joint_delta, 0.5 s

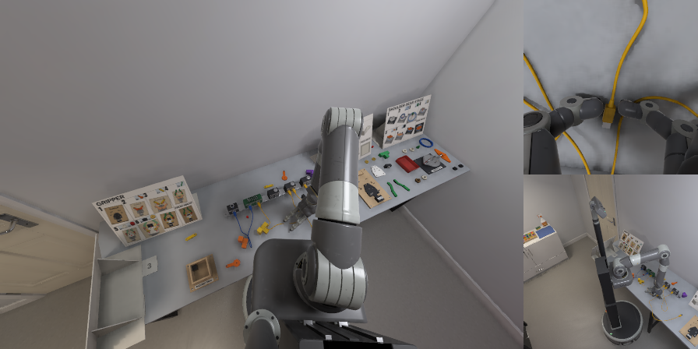R joints 8 68 -4 118 -34 -8 -97, 428 -84 12, 0 0 -100, -57 82 0, 17, tips 0 -22 158, 30 125 156, 0 19 160, -30 125 156. Torso joints 986. Base. Camera 11 159 1043, 56 2 -83, 4 -100 0

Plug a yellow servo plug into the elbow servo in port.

R495517495489506490504501t500500500i500500500m500501501r500500500 B500500500
